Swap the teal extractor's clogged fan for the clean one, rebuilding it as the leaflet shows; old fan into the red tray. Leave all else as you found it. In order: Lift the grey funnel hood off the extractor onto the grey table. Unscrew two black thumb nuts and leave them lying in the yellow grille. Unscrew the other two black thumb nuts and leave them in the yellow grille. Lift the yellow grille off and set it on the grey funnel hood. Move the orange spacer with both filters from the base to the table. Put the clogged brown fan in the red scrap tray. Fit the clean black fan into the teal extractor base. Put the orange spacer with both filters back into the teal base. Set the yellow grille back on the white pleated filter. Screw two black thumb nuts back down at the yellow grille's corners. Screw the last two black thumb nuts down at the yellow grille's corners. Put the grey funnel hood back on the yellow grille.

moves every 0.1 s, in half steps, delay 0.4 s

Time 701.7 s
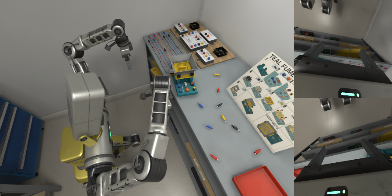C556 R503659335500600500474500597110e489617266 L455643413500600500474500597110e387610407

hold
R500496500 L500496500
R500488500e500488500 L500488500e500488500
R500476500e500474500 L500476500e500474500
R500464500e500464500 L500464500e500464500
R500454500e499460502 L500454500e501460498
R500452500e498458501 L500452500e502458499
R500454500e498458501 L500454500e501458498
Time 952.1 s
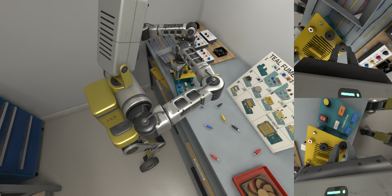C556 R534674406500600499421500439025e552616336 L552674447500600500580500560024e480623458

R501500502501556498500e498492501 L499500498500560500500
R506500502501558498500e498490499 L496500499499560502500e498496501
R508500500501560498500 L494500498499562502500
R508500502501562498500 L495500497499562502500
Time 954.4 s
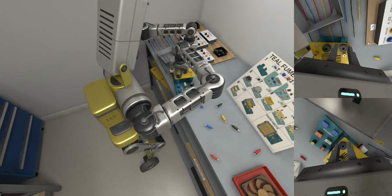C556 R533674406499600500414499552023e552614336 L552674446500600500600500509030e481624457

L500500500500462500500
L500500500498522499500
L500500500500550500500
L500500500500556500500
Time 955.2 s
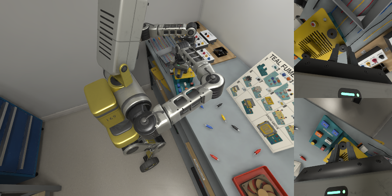C556 R533674406499600500415499552023e552614336 L552674446501600500571499571025e481624457

L499500498500556500500
L499500498499554502500
L499500498499556502500
L499500498499560502500
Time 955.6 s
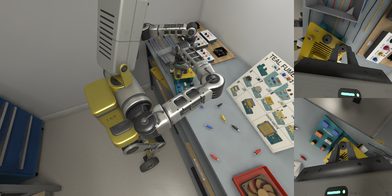C556 R533674406499600500415499552023e552614336 L552674446500600500593499536024e481623457

L497500497500560500500
L496500499500554500500
L498500499499534502500
hold
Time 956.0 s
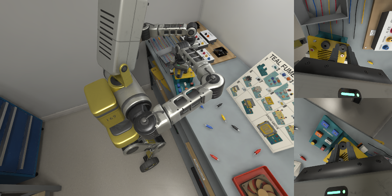C556 R533674406499600500415499552023e552614336 L552674446500600500600500497025e481623457

hold
hold
hold
hold
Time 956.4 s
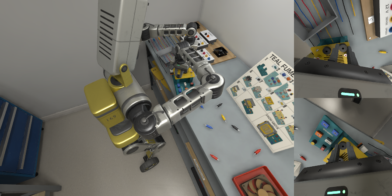C556 R533674406499600500415499552023e552614336 L552674446500600500594500467025e481624457

R504500499501500498510 L498500499500500500510
R502498499501500498508 L500498500500500500507
R502486501 L498486499
R503474503500496500500e498492501 L494474500500496500500e495480503
R509480506500486500500e494488507 L480480499500482500500
R513492512500474500500e494494509 L470492496500470500500
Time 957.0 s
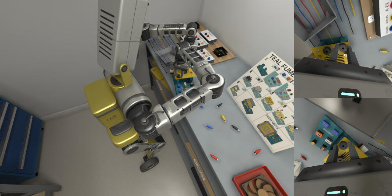C556 R533674406500600500415500553031e552614336 L552674446500600500594500467032e481624457

R519498515500468500503e495504509 L464500496499466502500
R521500514500468500500 L462502496499464502500
R523502514500468500500 L462502496500464500500
R523502516500466500500 L466502497500468500500
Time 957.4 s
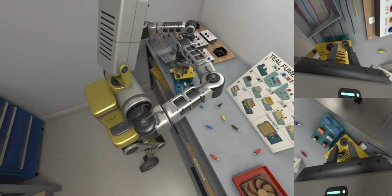C556 R535670407500600500410500543031e551612337 L548670445501600500598500478031e478621460

R523500516500466500500 L478500498500482500500
R523500516501468498500 L492500498
R521502516501468498500
R519502513500470500500
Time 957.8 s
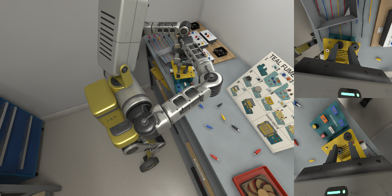C556 R540671411500600500402500519034e550614339 L540671445500600500600500505031e471622464

R512500507500482500500
hold
R500500500
hold
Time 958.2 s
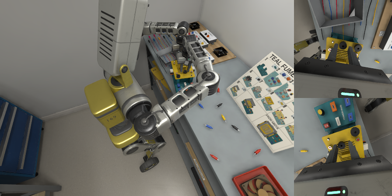C556 R545671414500600500400500495034e549615342 L539671444500600500600500507031e470622464

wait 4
R500506500 L500508500
R500514500 L500514500
R499518502 L500518500
R499516502 L500516500
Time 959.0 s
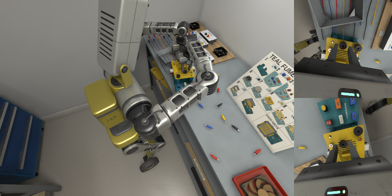C556 R545671414500600500400500493034e549615342 L539671444500600500600500507031e470622464

R500510500 L500510500
hold
hold
R500500500500500500466 L499500502500498500469
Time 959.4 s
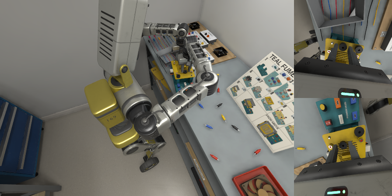C556 R545674414500600500400500493034e549617342 L539674444500600500600500507031e470623464

hold
hold
hold
R500498500 L500498500
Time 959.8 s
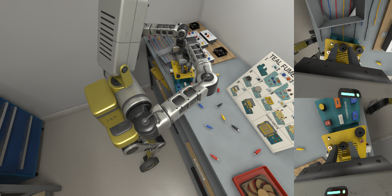C556 R545674414500600500400500493025e549617342 L539674444500600500600500507024e470624464

R502490499500498500500 L498488499500498500500
R505480497500494500500 L494480498500494500500
R508484494500482500500 L492484500500484500500
R513494491500472500500e506490487 L489494501498472499500
R516500488500468500500 L488500499498468499500
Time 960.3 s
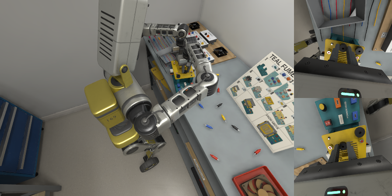C556 R546674414500600500400500492024e549617342 L539673444500600500600500508024e470623464

R518500488500468500500 L484500498499468502500
R518500488500468500500 L484500500499466502500
R518500488500466500500 L485500500500466500500
R516500488500466500500 L485500500500468500500e488494505
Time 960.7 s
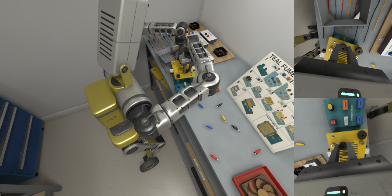C556 R548671412500600500403500474024e550615340 L537672444501600500597499526024e468623466

R516500488500468500500 L484500500500468500500e488492505
R518500488500468500500 L484500500500468500500
R516500488500470500500 L485500500500470500500
R510500492500482500500 L491500502500480500500
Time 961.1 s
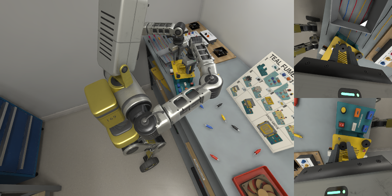C556 R552671410500600500413500450024e552616337 L533671444500600500587500549024e465622467

hold
hold
hold
hold
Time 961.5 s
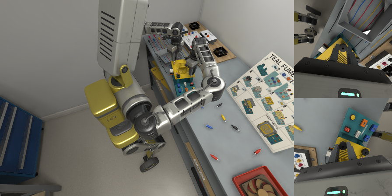C556 R555671407500600500425500434024e553617335 L530671444500600500575500567024e462622468

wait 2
R500504500 L501504498
R500508500 L501508498
R500510500 L498510499
R500508500500506500500 L500508500500508500500
R500504500500546500500e499494502 L500504500500546500500
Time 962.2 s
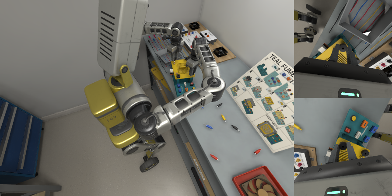C556 R555672407500600500425500434024e553617335 L530672444500600500574500567024e462622468

R500502500500588500500 L500502500500588500500
R500502500500606500500 L500500500500606500500
R500502500500608500500e499498504 L500500500500608500500
R500502500500610500500 L500500500500610500500
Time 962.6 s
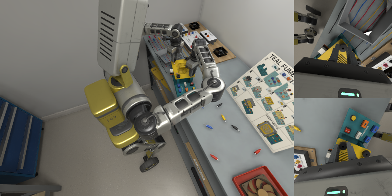C556 R555673407500600500416500445024e553617335 L530673444500600500584500555024e462623468

R500502500500610500500e499492498 L500500500500610500500e501496502
R500502500500610500500 L500500500500610500500
R500502500500594500510 L500500500500594500510
R500502500500518500506 L500502500500518500506
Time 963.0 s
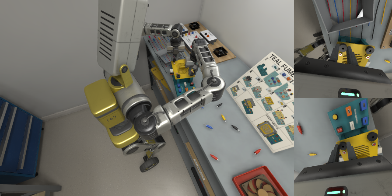C556 R555673407500600500403500524024e553617335 L530674444500600500597500476024e462624468

R502502501500436500500e500500500 L500502500500436500500
R500500500500398500500 L500500500500398500500
R500500500500390500500 L500500500500390500500e499496502
R500502500500390500500 L500502500500390500500
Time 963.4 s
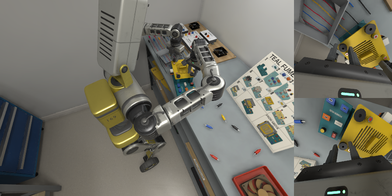C556 R555674407500600500429500570030e553616335 L530674444500600500571500430030e462624468

R500502500500390500500 L502502501500390500500
R500502500500390500500e500504500 L500502500500390500500e501498502
R500500500500404500470 L500500500500406500470
R500500500500482500500 L500500500500482500500
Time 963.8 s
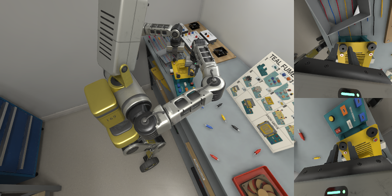C556 R555674407500600500400500498030e553617335 L530674444500600500600500502030e462624468

R500500500500566500500 L500502500500564500500
R500500500500604500500e499492504 L500502500500604500500
R500500500500610500500 L500502500500610500500
R500500500500610500500 L500502500500610500500
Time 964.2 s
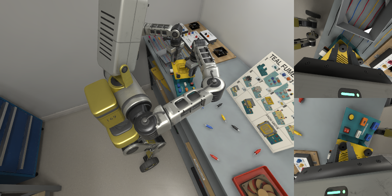C556 R555674407500600500416500446023e553618335 L530674444500600500584500554025e462624468

R500500500500610500500e499492498 L500502500500610500500e501496502
R500500500500610500500 L500502500500610500500
R500500500500594500510 L500500500500596500510
R500500500500518500507 L500500500500518500505
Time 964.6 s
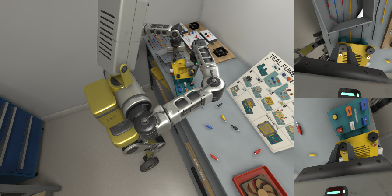C556 R555674407500600500403500524023e553617335 L530674444500600500597500476025e462624468

R500500500500434500500e500500500 L500500500500434500500
R502500501500396500500 L500500500500396500500
R500500500500390500500 L500500500500390500500e499496502
R500500500500390500500 L500500500500390500500
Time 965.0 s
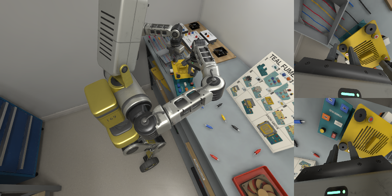C556 R555674407500600500429500570030e553616335 L530674444500600500571500430031e462624468

R500500500500390500500 L500500500500390500500
R500500500500392500500e500502500 L500500500500390500500e500498500
R500500500500406500470 L502500501500406500470
R500500500500482500500 L500500500500484500500
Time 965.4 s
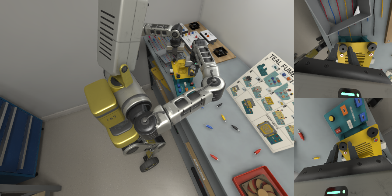C556 R555674407500600500400500497030e553617335 L530674444500600500600500503030e462624468

R500500500500566500500 L500500500500566500500
R500500500500604500500e499492504 L500500500500602500500
R500500500500610500500 L500500500500610500500
R500500500500610500500 L500500500500610500500e499498502
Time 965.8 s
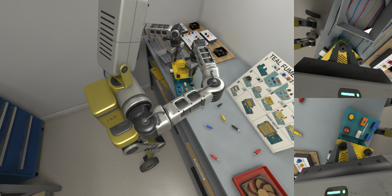C556 R555674407500600500416500446025e553618335 L530674444500600500585500553024e462624468

R500500500500610500500 L500500500500610500500
R500500500500610500500e498488499 L500500500500610500500
R500500500500594500510 L500500500500594500510e502498501
R500500500500516500506 L500500500500518500506
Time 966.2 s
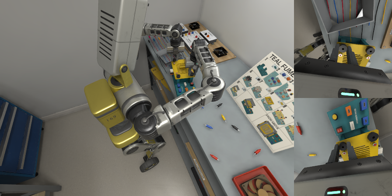C556 R555674407500600500403500524025e553617335 L530674444500600500597500476024e462624468

R500500500500434500500 L500500500500436500500
R500500500500398500500 L500500500500398500500e499498502
R500500500500390500500 L500500500500390500500
R500500500500390500500 L500500500500390500500
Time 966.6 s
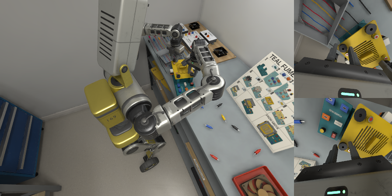C556 R555674407500600500429500570035e553615335 L530674444500600500571500430030e462624468

R500500500500390500500 L500500500500390500500e502498501
R502500501500390500500 L500500500500390500500
R500500500500406500470e499502502 L500500500500404500470
R500500500500484500500 L500500500500482500500
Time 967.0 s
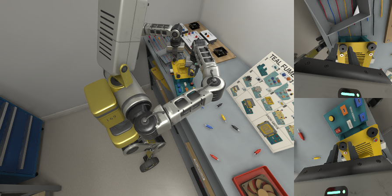C556 R555674407500600500400500497031e553617335 L530674444500600500600500502030e462624468

R500500500500566500500 L500500500500566500500e502496501
R500500500500602500500 L500498500500604500500
R500500500500608500500e498488499 L500498500500610500500
R500500500500610500500 L500498500500610500500e500498500
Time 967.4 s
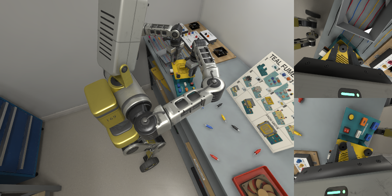C556 R555674407500600500415500447025e553618335 L530674444500600500584500554023e462624468

R500500500500610500500 L500498500500610500500
R500500500500610500500 L500498500500610500500
R500500500500602500500 L500498500500602500500
R500500500500564500500 L500498500500564500500
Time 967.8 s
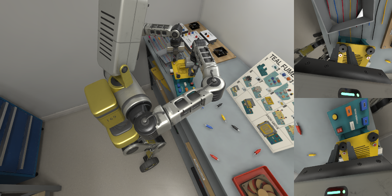C556 R555674407500600500403500523025e553616335 L530674444500600500597500476023e462624468

R500500500500524500500
hold
hold
hold
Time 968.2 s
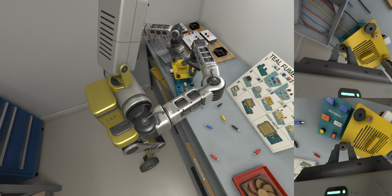C556 R555674407500600500440500580024e553616335 L530674444500600500560500420023e462624468

hold
hold
L500496500
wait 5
R500500500500454500510 L500496500500454500510e502492501
R500500500500406500506 L500496500500408500507
R500500500500390500500 L500496500500392500500
R500500500500390500500e499502504 L500496500500390500500e502496501
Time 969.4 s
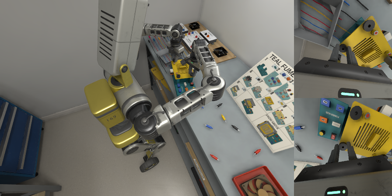C556 R555674407500600500441500581024e553616335 L530674444500600500559500419023e462624468

R500500500500390500500 L500496500500390500500
R498498499501390498500 L498498499499390502500
R500500500500392500500 L498504499499390502500
R500500500500406500470e499500502 L500502500500406500470e499496502
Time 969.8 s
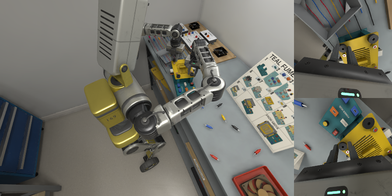C556 R555674407499600500404499528030e553617335 L530674444500600500596500472023e462624468

R500500500500482500500 L500500500500484500500
R500500500500564500500 L500500500500564500500
R500500500500602500500 L500500500500602500500
R500500500500610500500e499492502 L500500500500610500500
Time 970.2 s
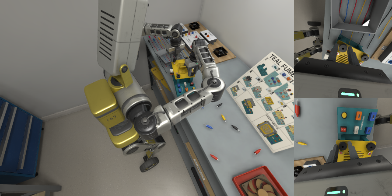C556 R555674407500600500414500449029e553618335 L530674444500600500586500551023e462623468

R500500500500610500500 L500500500500610500500
R500500500500610500500 L500500500500610500500
R500500500500610500500e498490499 L500500500500610500500e501496502
R500500500500596500510 L500500500500594500510
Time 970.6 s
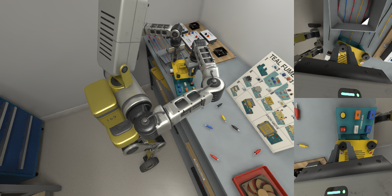C556 R555674407500600500400500492024e553617335 L530674444500600500600500507023e462624468

R500500500500518500506 L500500500500518500507
R500498500500434500500 L500500500500436500500
R500500500500396500500 L500500500500398500500e502498501
R500500500500390500500 L500500500500390500500
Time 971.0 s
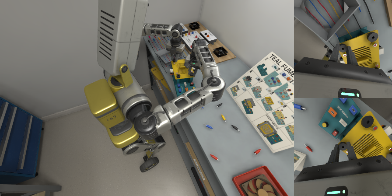C556 R555674407500600500426500568025e553616335 L530674444500600500574500432024e462624468

R500500500500390500500 L500500500500390500500
R500500500500390500500e499502502 L500500500500390500500e500496500
R500500500501392498500 L500500500500390500500
R500500500501406498470 L500500500500404500470
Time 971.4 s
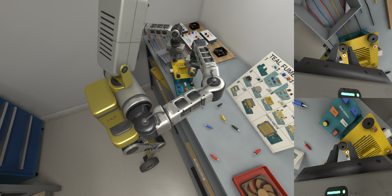C556 R555674407500600500404500528030e553617335 L530674444500600500596500471030e462624468

R500500500500482500500 L500500500500482500500
R500500500500566500500e499494504 L500500500500566500500
R500500500500604500500 L500500500500604500500
R500500500500610500500 L500500500500610500500e502498501
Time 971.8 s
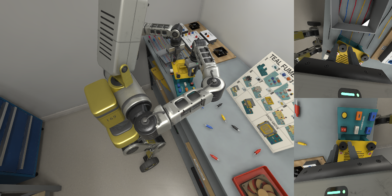C556 R555674407500600500414500449030e553618335 L530674444500600500586500551030e462624468

R500500500500610500500 L500500500500610500500
R500500500500610500500e498490499 L500500500500610500500
R500500500500610500500 L500500500500610500500e502498499
R500500500500594500510 L500500500500594500510
